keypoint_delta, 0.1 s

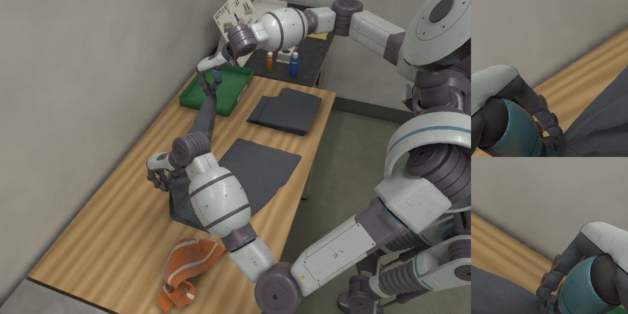R -98 886 1270, -1 100 1, -93 -2 36, 0, tips 20 51 152, 32 64 155, 4 63 153. L -227 976 873, -1 100 1, 93 2 -36, 0, tips 23 -49 152, 33 -68 155, 7 -64 153. Base. Camera 1136, 0 70 71, 100 0 0

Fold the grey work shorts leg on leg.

R523484491502500500502500500t505530486i496478489m502490495 L512492495502500500502500500t503468486i496524489m500509496 B500500500
